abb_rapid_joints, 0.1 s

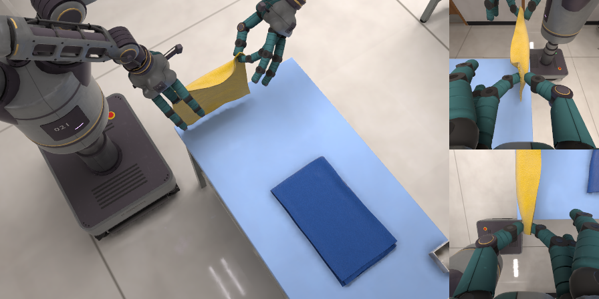R joints -38 46 23 114 -39 31 90, 347 377 1113, 1 27 -96, 100 -1 0, 0, tips 0 -15 233, 37 124 232, 0 13 236, -37 124 232. L joints 95 54 58 69 161 -101 138, 345 664 1095, 0 -81 -59, -100 0 -1, 0, tips 0 14 232, 37 -125 232, 0 -14 236, -37 -124 232. Torso joints 213. Camera 1093 177 2396, -34 17 -93, 54 84 -5
T_ROB_R: MoveAbsJ [-38.2,46.2,23.0,113.9,-38.7,31.3,90.2], vmax, fine, tool0;
T_ROB_R: g_MoveTo 0.0;
T_ROB_R: Set_thumb [0.0,-15.2,232.9];
T_ROB_R: Set_index [36.8,123.9,232.1];
T_ROB_R: Set_middle [0.0,13.1,235.9];
T_ROB_R: Set_ring [-36.8,123.9,232.0];
T_ROB_L: MoveAbsJ [94.9,54.0,57.9,69.2,161.0,-101.3,138.5], vmax, fine, tool0;
T_ROB_L: g_MoveTo 0.0;
T_ROB_L: Set_thumb [0.0,14.0,231.8];
T_ROB_L: Set_index [36.8,-124.5,232.1];
T_ROB_L: Set_middle [0.0,-13.5,236.3];
T_ROB_L: Set_ring [-36.8,-124.5,231.9];
Set_torso [213.3];

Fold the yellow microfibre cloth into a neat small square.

T_ROB_R: MoveAbsJ [-38.8,46.3,23.0,113.6,-38.6,32.2,90.2], vmax, fine, tool0;
T_ROB_R: Set_thumb [0.0,3.9,224.5];
T_ROB_R: Set_index [36.9,123.9,232.2];
T_ROB_R: Set_middle [0.0,-15.1,222.4];
T_ROB_R: Set_ring [-36.9,123.9,231.9];
T_ROB_L: MoveAbsJ [95.1,54.6,57.4,68.6,161.3,-101.9,138.4], vmax, fine, tool0;
T_ROB_L: Set_thumb [0.0,-2.6,224.5];
T_ROB_L: Set_middle [0.0,15.3,222.6];
